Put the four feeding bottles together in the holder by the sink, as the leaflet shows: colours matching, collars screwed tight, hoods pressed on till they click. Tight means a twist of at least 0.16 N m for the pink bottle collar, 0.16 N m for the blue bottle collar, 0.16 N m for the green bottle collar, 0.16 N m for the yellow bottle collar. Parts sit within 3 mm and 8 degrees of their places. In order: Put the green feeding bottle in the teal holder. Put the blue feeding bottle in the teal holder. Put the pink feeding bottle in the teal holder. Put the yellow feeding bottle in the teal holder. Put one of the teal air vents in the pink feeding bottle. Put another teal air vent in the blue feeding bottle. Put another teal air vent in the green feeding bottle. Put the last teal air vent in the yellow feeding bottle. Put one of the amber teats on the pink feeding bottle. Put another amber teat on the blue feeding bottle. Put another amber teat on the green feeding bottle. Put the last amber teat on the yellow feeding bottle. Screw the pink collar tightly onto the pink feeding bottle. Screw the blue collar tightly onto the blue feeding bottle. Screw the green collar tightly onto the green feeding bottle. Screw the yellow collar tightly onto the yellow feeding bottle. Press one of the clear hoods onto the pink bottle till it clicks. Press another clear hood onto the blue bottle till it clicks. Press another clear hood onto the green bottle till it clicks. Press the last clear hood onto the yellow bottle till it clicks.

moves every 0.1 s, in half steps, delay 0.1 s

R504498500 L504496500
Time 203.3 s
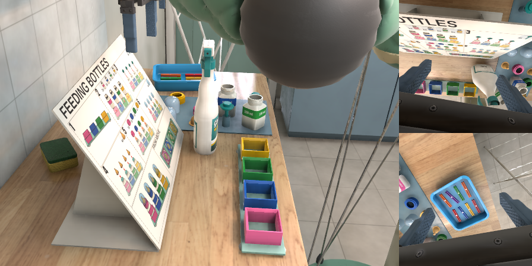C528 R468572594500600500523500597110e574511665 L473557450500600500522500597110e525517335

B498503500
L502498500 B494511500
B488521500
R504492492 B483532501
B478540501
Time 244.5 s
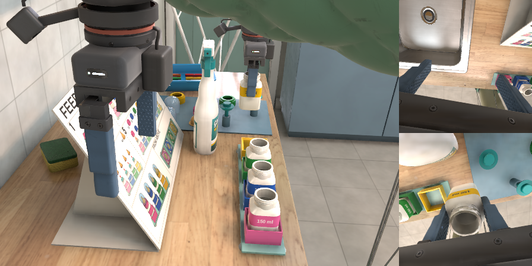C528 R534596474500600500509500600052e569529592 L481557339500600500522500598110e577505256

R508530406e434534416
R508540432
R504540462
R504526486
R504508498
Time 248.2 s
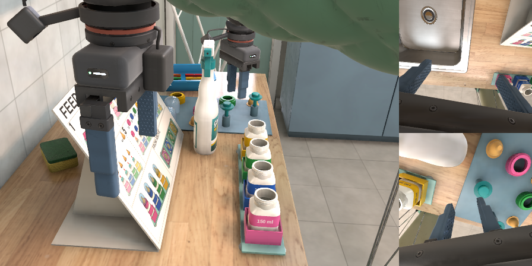C528 R524602493500600500446500584039e579521603 L481557339500600500522500598110e577505256

R480528536500482500500
R492518518
R500504508500496502500
R502498502
hold
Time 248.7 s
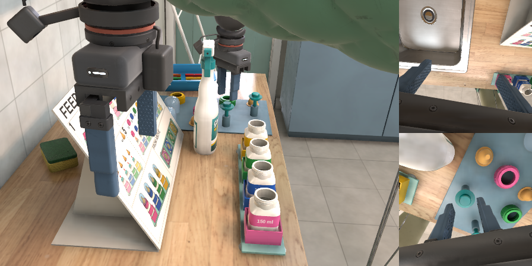C528 R522606496500600500441500581039e582521604 L481557339500600500522500598110e577505256

hold
hold
R502510502
R502522500
R504526500
R504520502502502500500
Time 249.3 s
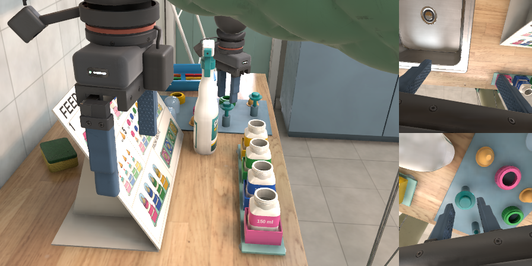C528 R522609496500600500441500581039e581523603 L481557339500600500522500598110e577505256

R504512502
R504502500500500500500
hold
R502498502
R502498502500500500478
hold
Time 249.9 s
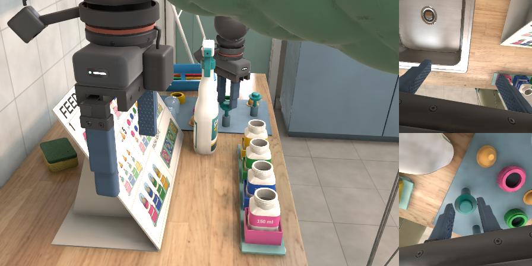C528 R522611496500600500442500581039e581524603 L481557339500600500522500598110e577505256

hold
hold
hold
R504498502500500500494
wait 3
R502472502
R502442500e490470500
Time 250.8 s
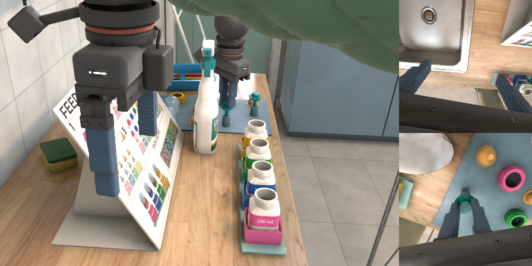C528 R522611496500600501442500581021e581524603 L481557339500600500522500598110e577505256

R506416498
R514404496
R538408486500504500500
R562428472500508500500
R576454454500512500500
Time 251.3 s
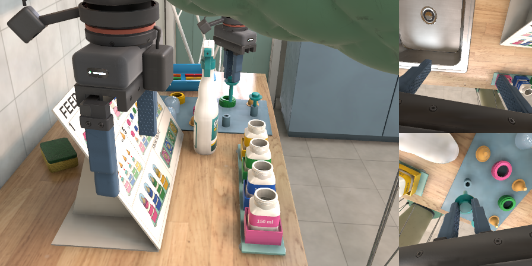C528 R529588492499600501444499583021e582513606 L481557339500600500522500598110e577505256

R574476436500514498500e464506474
R552486416500516498500e436512448
R524486402500518498500e418514430
R502486394498520500500e412516414
R490486394498520500500
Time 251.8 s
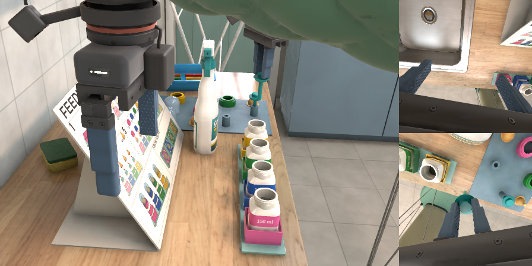C528 R539583469500600501458499591021e565516592 L481557339500600500522500598110e577505256

R484486394500522500500
R482488396500522502500
R482488396498522502500
R482488396498522500500
R484490396498522500500
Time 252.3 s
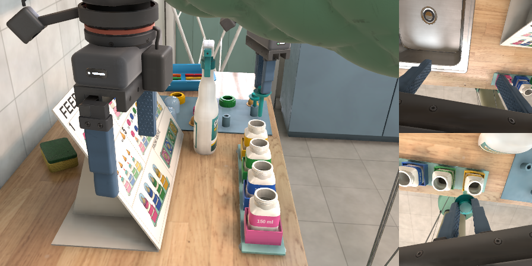C528 R534580441501600501477500597021e546519566 L481557339500600500522500598110e577505256

R484492394500522502500
R488494396500522502500
R492494392500520502500
R496498394498518502500
R498500394498518500500
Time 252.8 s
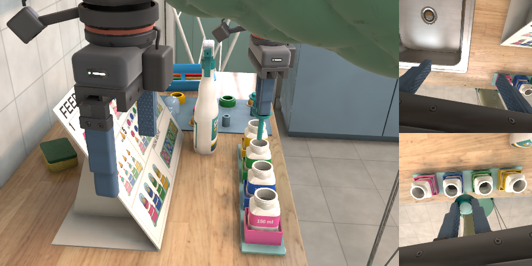C528 R530579414500600501495499600021e533522536 L481557339500600500522500598110e577505256

R500506398498516500500
R500514404498512502500
R500526426500508502500
R502530454500506502500
R502520480
